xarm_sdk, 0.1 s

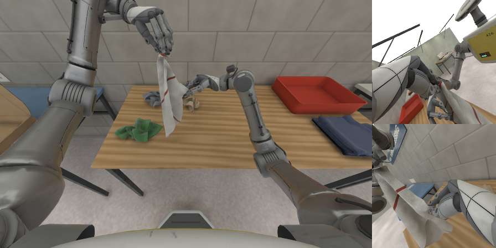R 605 -3 297, -38 82 -42, 91 42 1, 9, tips 18 46 134, 27 54 136, 7 88 136, -11 89 132. L 583 72 475, -29 -48 -83, 42 72 -56, 0, tips 17 -39 135, 25 -54 136, 9 -55 137, -12 -51 131. Base. Head 0 49. Camera 135 0 622, 66 0 -75, 0 -100 0
right.set_servo_cartesian([604.9, -3.5, 297.4, 178.0, -65.1, 116.8])
right.set_gripper_position(73)
right.move_thumb(17.8, 46.2, 133.8)
right.move_index(27.3, 54.5, 135.9)
right.move_middle(6.6, 88.2, 135.5)
right.move_ring(-11.4, 88.9, 131.6)
left.set_servo_cartesian([582.8, 72.4, 474.8, -146.1, -0.2, 149.4])
left.set_gripper_position(0)
left.move_thumb(16.5, -38.8, 135.1)
left.move_index(25.4, -53.7, 135.6)
left.move_middle(9.2, -54.6, 136.9)
left.move_ring(-11.7, -51.1, 131.0)
base.move(0.0, 0.0, 0.0)
head.move(0.1, 48.6)

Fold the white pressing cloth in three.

right.set_servo_cartesian([596.1, 17.8, 293.8, 179.0, -69.8, 118.8])
right.set_gripper_position(2)
right.move_thumb(22.1, 78.0, 117.4)
right.move_index(18.5, 31.8, 124.3)
right.move_middle(6.9, 88.1, 135.8)
right.move_ring(-10.9, 89.2, 131.6)
left.set_servo_cartesian([577.9, 74.8, 480.0, -145.4, -0.4, 146.3])
left.move_thumb(21.4, -77.1, 117.0)
left.move_index(18.7, -32.1, 124.4)
left.move_middle(5.4, -41.1, 129.6)
left.move_ring(-11.7, -51.8, 131.0)
base.move(0.0, 0.1, 0.0)
